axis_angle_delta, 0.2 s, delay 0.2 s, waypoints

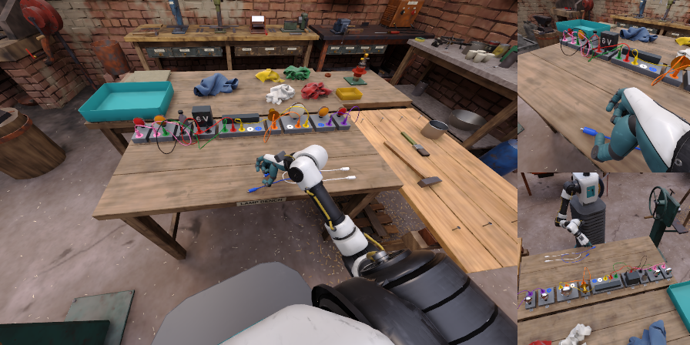R 454 -209 874, 1 53 -85, 100 0 1, 28, tips 16 17 107, 16 76 107, 6 43 75, -10 40 66, -21 39 59. Base. Camera 91 -38 1391, 58 -27 -77, -39 -92 2

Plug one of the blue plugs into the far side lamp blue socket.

position: 0.6 0.1 -0.3; rotation: -0.75 0.32 0.58 0.4; gripper: 2.8; thumb: 0.0 -0.1 -0.1; index: 0.0 0.0 0.0; middle: 0.0 0.0 0.0; ring: 0.0 0.0 0.0; little: 0.0 -0.1 0.0
base: -0.3 0.0 -0.4
